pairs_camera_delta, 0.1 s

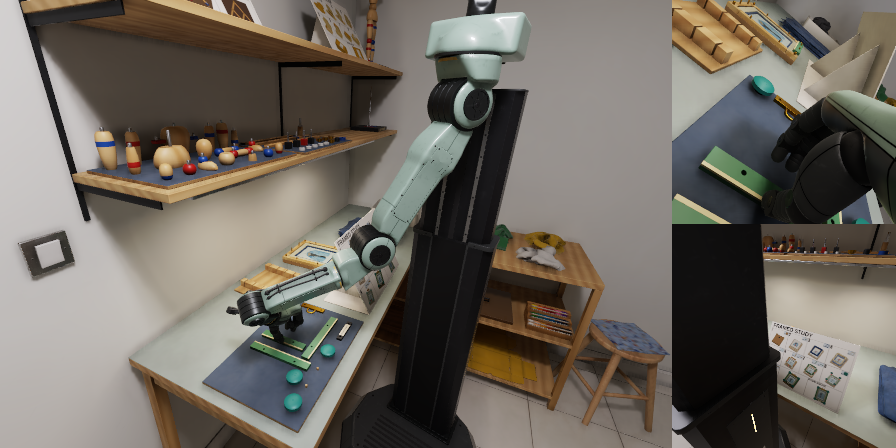R -162 348 999, 5 86 51, 43 -48 77, 33, tips 20 30 149, 31 82 150, 8 82 150, -13 49 80. Base. Camera 741, 3 -93 -38

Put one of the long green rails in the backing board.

position x=-1 y=-8 z=-7 rotation rx=-0.4 ry=-0.4 rz=+0.3 grip=+1 thumb thumb_x=+0 thumb_y=+0 thumb_z=+0 index index_x=+0 index_y=-1 index_z=+0 middle middle_x=+0 middle_y=-1 middle_z=+0 ring ring_x=+0 ring_y=+0 ring_z=+0 | base forward=+0 left=+0 turn_left=+0.0
